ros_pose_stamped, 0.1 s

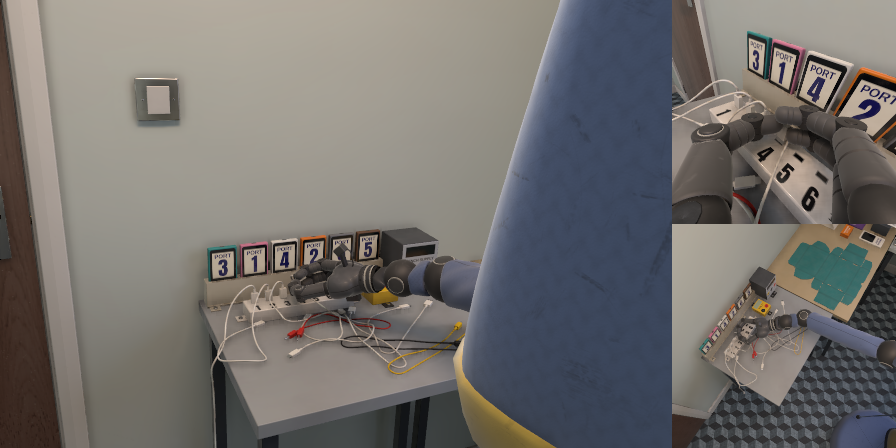R 956 -434 66, 92 29 -27, 33 -94 12, 0, tips 0 -12 163, 15 -1 156, -15 14 161. Base. Camera 48 349 602, 67 -67 -31, -70 -72 4
pose: {position: {x: 0.9557, y: -0.4337, z: 0.0656}, orientation: {x: -0.777, y: -0.170, z: -0.603, w: 0.053}}
gripper: {position: 0.0000}
thumb: {thumb_x: 0.0000, thumb_y: -0.0124, thumb_z: 0.1625}
index: {index_x: 0.0152, index_y: -0.0010, index_z: 0.1561}
middle: {middle_x: -0.0152, middle_y: 0.0137, middle_z: 0.1610}
base: {forward: 0.0000, left: 0.0000, turn_left: 0.000}

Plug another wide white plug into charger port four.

pose: {position: {x: 0.9552, y: -0.4327, z: 0.0627}, orientation: {x: -0.778, y: -0.171, z: -0.603, w: 0.053}}
thumb: {thumb_x: 0.0000, thumb_y: 0.0107, thumb_z: 0.1435}
index: {index_x: 0.0152, index_y: -0.0083, index_z: 0.1512}
middle: {middle_x: -0.0152, middle_y: -0.0090, middle_z: 0.1497}
base: {forward: 0.0000, left: -0.0001, turn_left: 0.000}
